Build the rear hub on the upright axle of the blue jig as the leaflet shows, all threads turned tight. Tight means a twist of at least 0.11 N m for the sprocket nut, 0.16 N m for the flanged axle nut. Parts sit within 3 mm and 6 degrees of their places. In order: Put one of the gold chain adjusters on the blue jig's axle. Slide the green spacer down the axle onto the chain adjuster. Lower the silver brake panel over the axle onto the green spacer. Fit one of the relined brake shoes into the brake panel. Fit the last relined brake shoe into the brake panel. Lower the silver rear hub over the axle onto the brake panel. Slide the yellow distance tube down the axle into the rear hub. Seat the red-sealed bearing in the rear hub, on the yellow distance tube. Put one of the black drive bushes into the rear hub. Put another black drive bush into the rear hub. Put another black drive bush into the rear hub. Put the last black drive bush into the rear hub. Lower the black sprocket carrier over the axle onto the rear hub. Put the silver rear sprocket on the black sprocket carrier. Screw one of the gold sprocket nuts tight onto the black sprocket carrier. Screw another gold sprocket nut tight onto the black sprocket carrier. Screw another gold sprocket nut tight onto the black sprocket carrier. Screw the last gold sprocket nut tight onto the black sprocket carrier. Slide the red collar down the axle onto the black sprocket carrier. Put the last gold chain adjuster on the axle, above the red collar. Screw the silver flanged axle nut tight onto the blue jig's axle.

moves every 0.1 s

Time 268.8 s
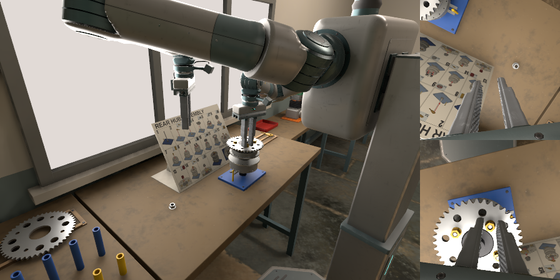C523 R537602469501600501417501444022e580557537 L477574448500600500488500401027e447487371

R501499500499423500500
R501499500499423500500
R502499500499423500500
R501499500500423500500
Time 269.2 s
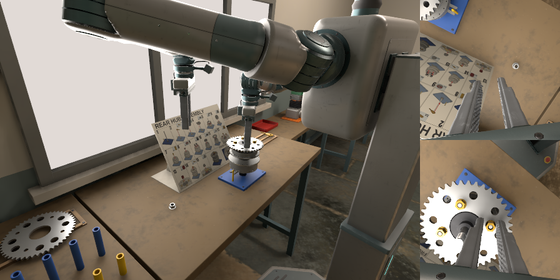C523 R537602469501600501489501401022e578548541 L477574448500600500488500401027e447487371

R501498500500423500500
R501499499500423500500
R502499499499423500500
R501499499499423500500
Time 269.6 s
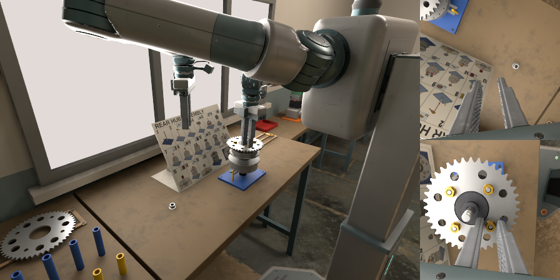C523 R536602469500600501569501428022e577540543 L477574448500600500488500401027e447487371

R502499500499422500500
R502499500500422500500
R502499500500423500500
R501499499500423500500
